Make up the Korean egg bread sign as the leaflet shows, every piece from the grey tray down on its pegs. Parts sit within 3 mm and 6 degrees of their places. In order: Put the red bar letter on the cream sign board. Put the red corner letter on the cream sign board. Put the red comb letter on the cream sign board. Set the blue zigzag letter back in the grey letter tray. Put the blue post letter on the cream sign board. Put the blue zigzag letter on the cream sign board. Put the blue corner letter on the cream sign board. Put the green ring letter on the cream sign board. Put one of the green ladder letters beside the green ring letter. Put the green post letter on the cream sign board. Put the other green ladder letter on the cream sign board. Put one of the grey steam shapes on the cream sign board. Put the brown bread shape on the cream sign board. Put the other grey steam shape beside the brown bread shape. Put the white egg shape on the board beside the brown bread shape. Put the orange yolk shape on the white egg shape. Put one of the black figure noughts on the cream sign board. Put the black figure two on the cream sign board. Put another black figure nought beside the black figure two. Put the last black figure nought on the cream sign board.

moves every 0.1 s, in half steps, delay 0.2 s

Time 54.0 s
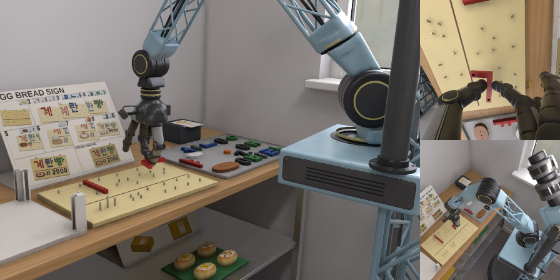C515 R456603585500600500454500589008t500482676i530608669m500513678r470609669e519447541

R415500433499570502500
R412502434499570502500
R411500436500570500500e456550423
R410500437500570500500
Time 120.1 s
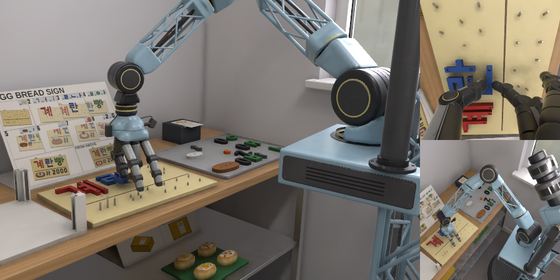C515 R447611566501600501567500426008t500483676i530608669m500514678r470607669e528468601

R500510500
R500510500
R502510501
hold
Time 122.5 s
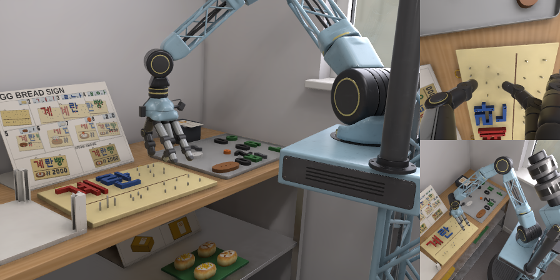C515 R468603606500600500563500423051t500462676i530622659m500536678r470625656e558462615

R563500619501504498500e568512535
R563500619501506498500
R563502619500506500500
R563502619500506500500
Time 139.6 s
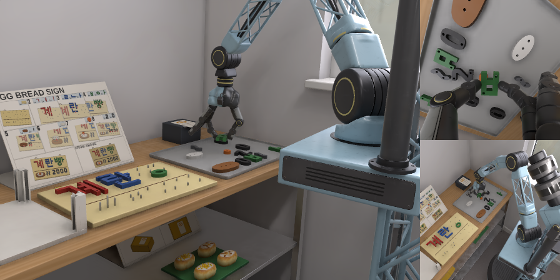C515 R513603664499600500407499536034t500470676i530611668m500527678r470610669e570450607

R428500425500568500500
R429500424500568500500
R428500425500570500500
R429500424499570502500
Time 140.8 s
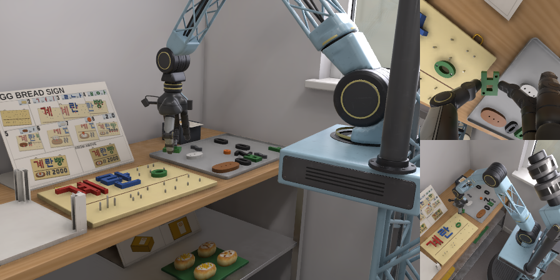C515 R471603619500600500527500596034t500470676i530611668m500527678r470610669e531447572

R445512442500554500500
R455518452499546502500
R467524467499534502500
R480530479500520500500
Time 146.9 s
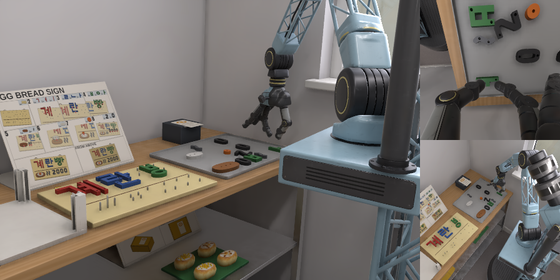C515 R569605682500600500428500570019t500478676i530621660m500520678r470625657e595448611

R510524507
hold
hold
R500498500
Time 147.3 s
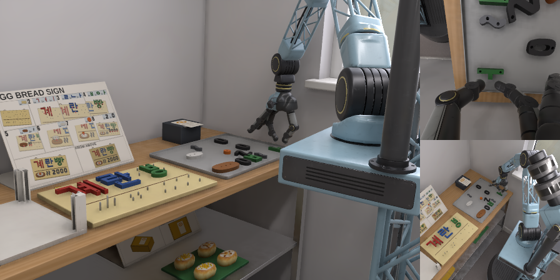C515 R573610685500600500425500566019t500478676i530621660m500520678r470625657e597451615

hold
R502502501
R502510501502500501500
R501522503501498503500
R501532503
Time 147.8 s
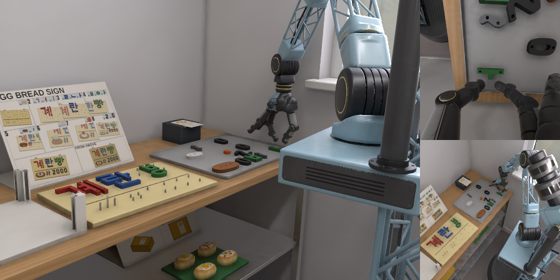C515 R573610685500600500425500566019t500478676i530621660m500520678r470625657e597452615

R502534501
R500528500
R498520499
hold
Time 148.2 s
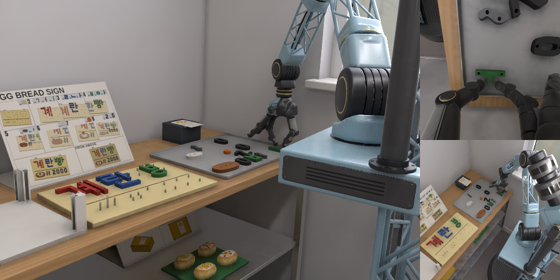C515 R573616686499600500424499565019t500478676i530621660m500520678r470625657e597455619

hold
R500504500t500502500i500504496m500498500
Rt500505500m500495500
Rt500505500m500495500
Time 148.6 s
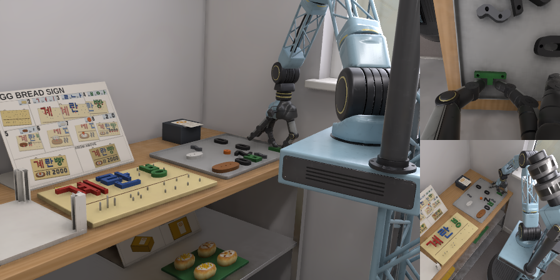C515 R573617685499600500424499565018t500478676i530621661m500519678r470625657e597456619

R500504500502500501500t500505500m500495500
Rt500505500m500495500
Rt500505500m500498500
Rt500502499i500504497m500496498r500498502
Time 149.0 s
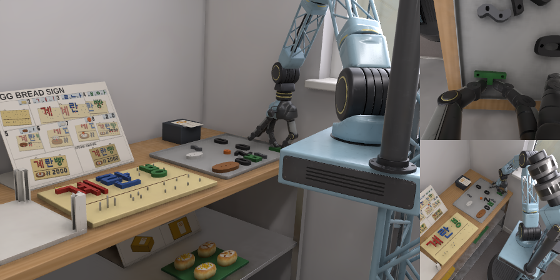C515 R574617685499600501424499565009t500482676i530620661m500515679r470625657e597455619

R497506501t500503498i500500499m500494497r500493506
Rt500504498i500498502m500492497
Ri500494504m500493498r500493506
R498500499t500505499i500492506m500494498r500493505
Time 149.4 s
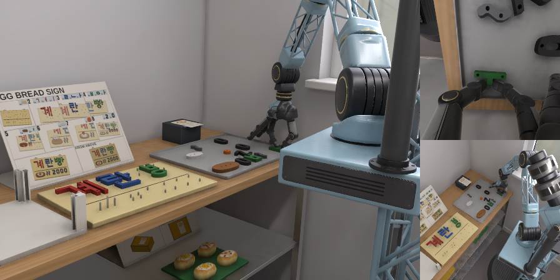C515 R574617685499600501424499565008t500482676i530620661m500513678r470620661e597456619

R498484499i500496503
R495462497
R477440484i500505496r500495503
R454434468500502500500
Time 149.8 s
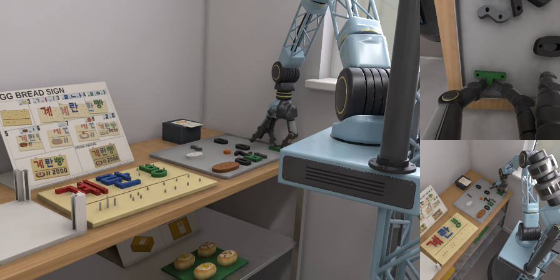C515 R573614685499600501424499565008t500483676i530611668m500513678r470613666e597454617

R422448448
R397470431
R384488422
R381496419498502499500
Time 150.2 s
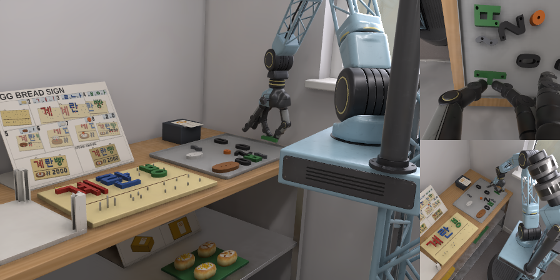C515 R560604676499600501425498566007t500483676i530610669m500513678r470609669e590446608

R383500419
R382500421499502502500e442492472
R383500419e443494473
R383500419e442496472
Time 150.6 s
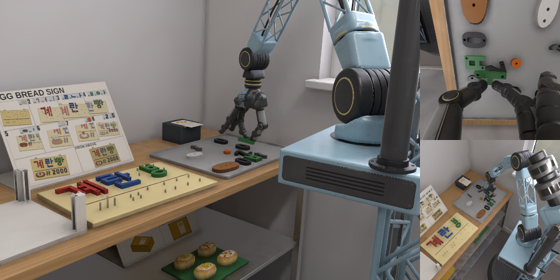C515 R536603660500600501426499567007t500483676i530610669m500513678r470609669e577443601

R383500419
R383500419499502502500
R382498421
R382500421
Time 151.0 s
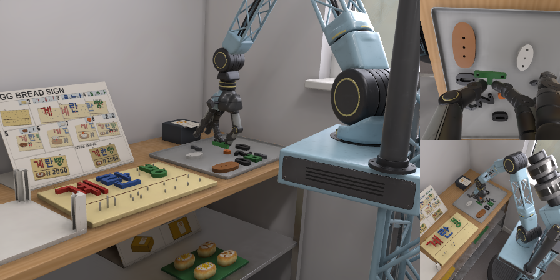C515 R513603644499600501426499567007t500483676i530610669m500513678r470609669e564442595

R383500419498500499500
R385500420498502499500
R389502425
R395506430
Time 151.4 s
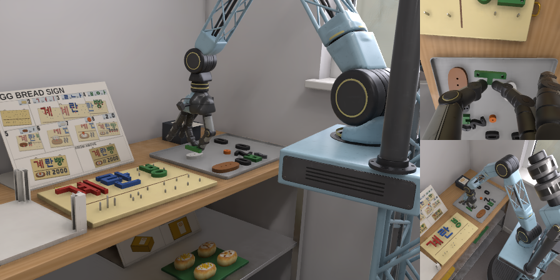C515 R489603628500600500427500568007t500483676i530610669m500513678r470609669e550444588

R413512439501500503500
R431520452
R459526471
R480528486499500502500
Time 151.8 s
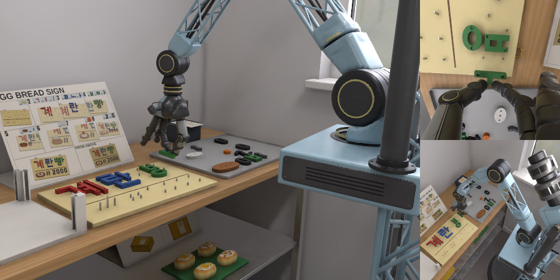C515 R471606616499600500427499569007t500483676i530610669m500513678r470609669e538447583

R495518497e492512511
R498508499e499506509
Re502502504
R500500500500500500500
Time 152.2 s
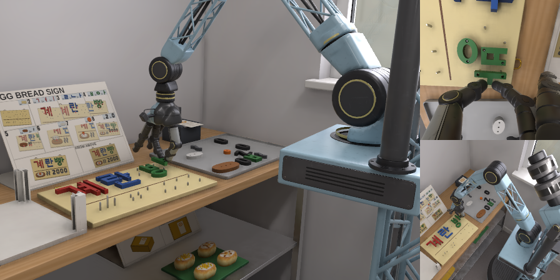C515 R468610614499600500427499569007t500483676i530610669m500513678r470609669e535450584

hold
hold
hold
R498504499500498500500
R498508499498494499500
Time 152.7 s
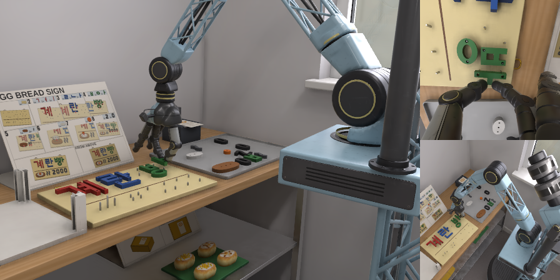C515 R468610614499600500427499569007t500483676i530610669m500513678r470609669e535450584

R498512499
R500512500
R500512500
R498512499
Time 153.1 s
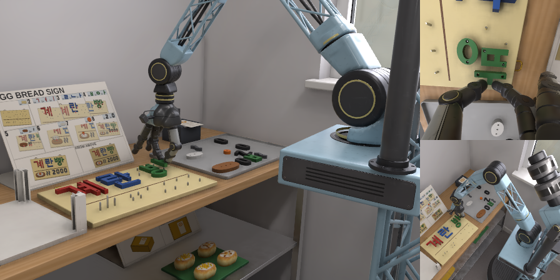C515 R468611614500600499425500567007t500483676i530610669m500513678r470609669e534452585

R500512500
R500510500
hold
R500502500
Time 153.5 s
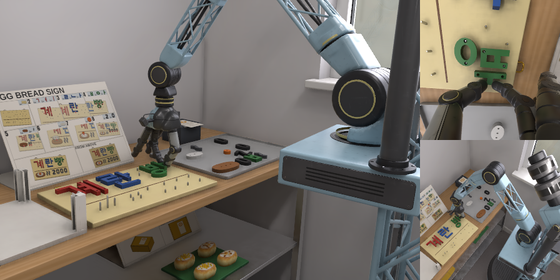C515 R468614614500600499426500567007t500483676i530610669m500513678r470609669e533453586

hold
hold
R500500500t500502499i500503498m500497499
Rt500499500i500501500m500499500
Rm500501500
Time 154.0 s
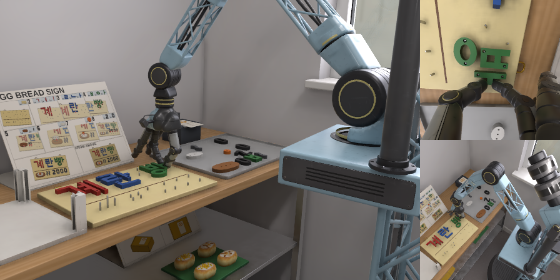C515 R468614614500600499426500567008t500483676i530610669m500514678r470609669e533453586

Rt500499500
R500498500t500499500i500498501m500501500
R500496500t500498500i500497502m500501500
R502480501500498500500t500494500i500498501m500505500r500501499
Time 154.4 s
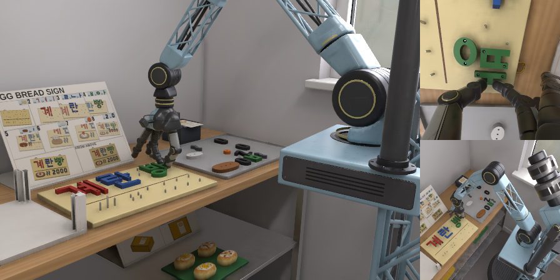C515 R468614614500600499426500567011t500481676i530610669m500515679r470609669e533453586

R506462502500494500500t500492500i500508494m500509500r500508495
R519454508500476500500t500490500i500513490m500511500r500512492
R535460517500456500500t500489500i500514490m500511500r500512491
R549474524500440500500t500488500i500509493m500511500r500507494
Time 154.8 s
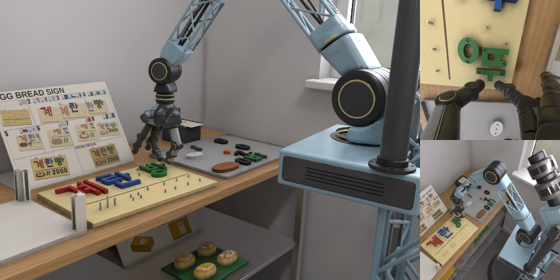C515 R469608614499600499421500562025t500474676i530614665m500523679r470616664e537449585

R555482529500432500500t500488500i500505496m500512500r500504497
R560492529498430499500t500488499i500503498m500512499r500505496
R562496531498428499500m500509499e561496542
R562498531500428500500t500495500e561496542
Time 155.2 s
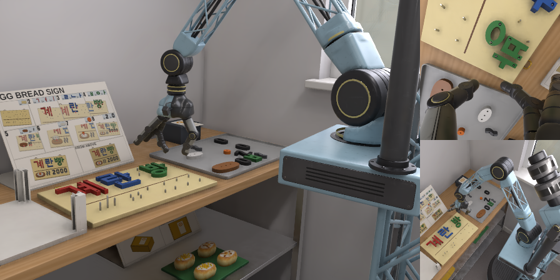C515 R480604619500600499402500521052t500461676i530624658m500537678r470623659e549446590

R561498528500428500500i500501499e560498539
R560500529500428500500
R560502529500428500500
R560500529500428500500
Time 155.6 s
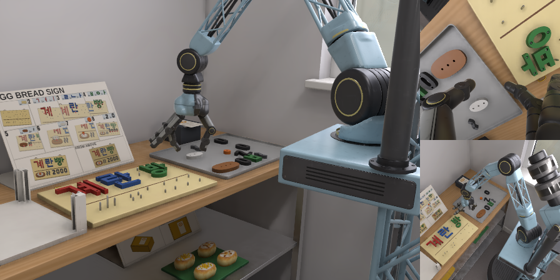C515 R492603625500600499405499470062t500456676i530623659m500542678r470623658e561445598

R561500528501428498500
R560500529501428498500
R560502529500428500500
R562502531500430500500
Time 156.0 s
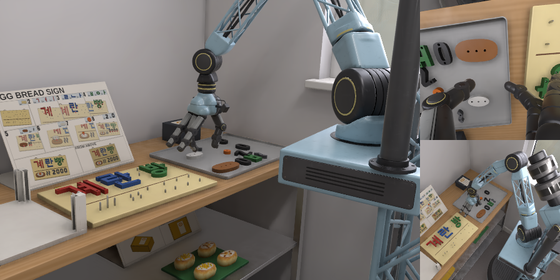C515 R504603631500600500431500427062t500456676i530623659m500542678r470623658e573446604

R562502531500430500500
R561500528500428500500
R561500528500428500500e572514526
R560500529501428498500e573516524
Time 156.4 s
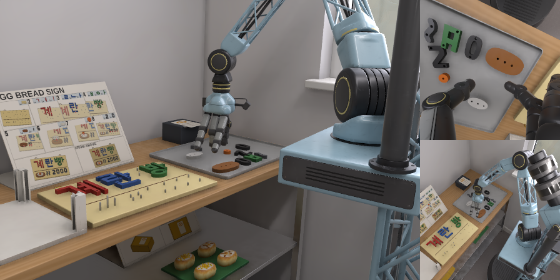C515 R516604637500600499475499403062t500456676i530623659m500542678r470623658e587447609

R560502529501428498500e573516521
R561504528500428500500
R561504528500430500500
R557508527500432500500
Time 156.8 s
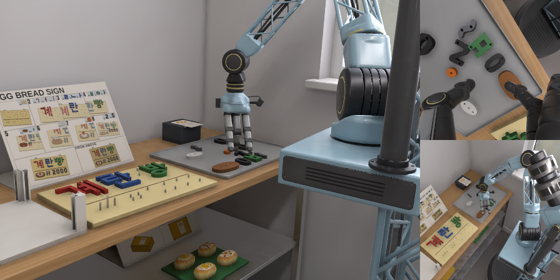C515 R528604642500600500526500403062t500456676i530623659m500542678r470623658e602450613

R551510525500436500500
R544514521500446500500
R537518516500458500500
R522524510500472500500
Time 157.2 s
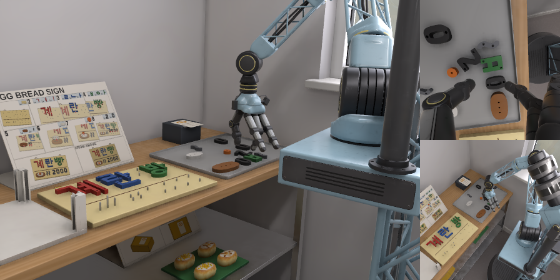C515 R539606647500600500565500424062t500456676i530623659m500542678r470623658e615455617

R513526506500484500500
R505518503500492500500
hold
hold
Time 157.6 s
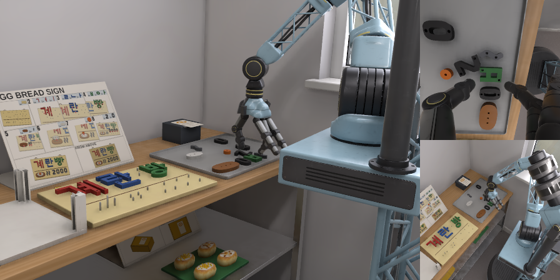C515 R542610649499600500576500435062t500456676i530623659m500542678r470623658e618458620

hold
R501510498501500498500
R502520497
R501528498
R501528498
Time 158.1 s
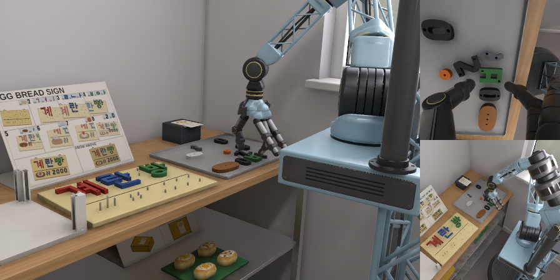C515 R542611649500600500576500435062t500456676i530623659m500542678r470623658e617459621

R500524500
R498516499
R500508500
hold
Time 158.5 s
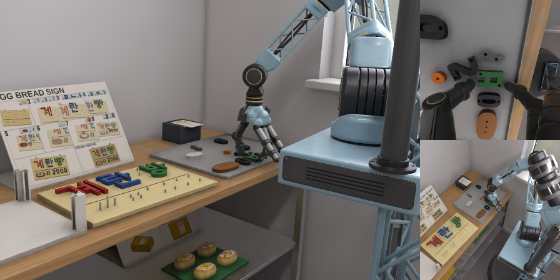C515 R542617649500600500576500435062t500456676i530623659m500542678r470623658e615462623

hold
Rt500504500m500497501
Rt500505500m500496501
hold
Rt500505500m500495500
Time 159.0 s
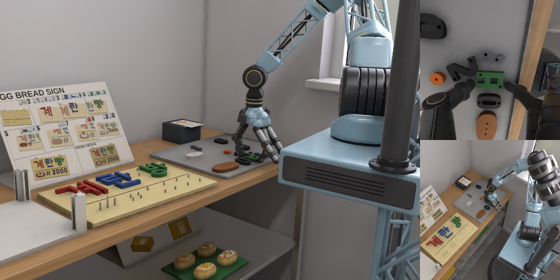C515 R542617649500600500576500435061t500457676i530623659m500541678r470623658e615461623

Rt500505500m500495500
R500504500m500494500
Rt500501500m500499500
Rt500504499i500499500m500494499r500499500
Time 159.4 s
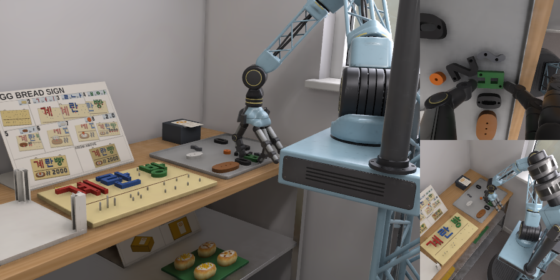C515 R542617649500600500576500435054t500462676i530623659m500539678r470623658e615461623

Ri500497503r500497503
Ri500496504r500496504
R500494500i500497502m500494499r500497502e506500499
R500474500e512490489
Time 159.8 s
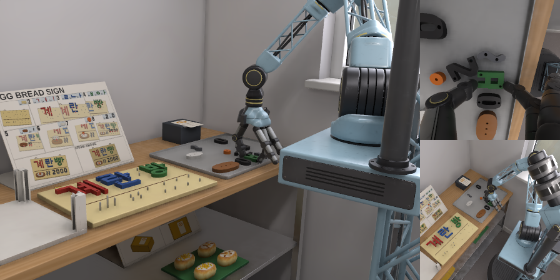C515 R542617649500600500576500435052t500462676i530619662m500538678r470619662e615461623

R490452493i500498501r500498501e509476477
R469434481500502500500e494466469
R437440464e468468476
R407458448e440480488
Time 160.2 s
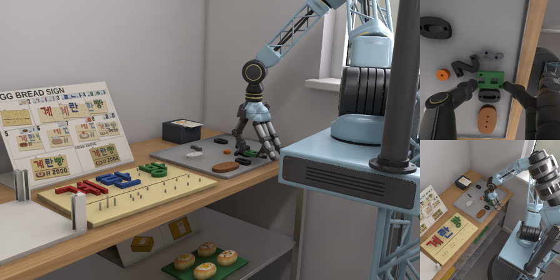C515 R540609647500600500575500434052t500462676i530611668m500538678r470611668e616457619

R386480436e418494502
R380494431500502500500e407504508
R380500431e403508510
R380500431500502500500e402512507
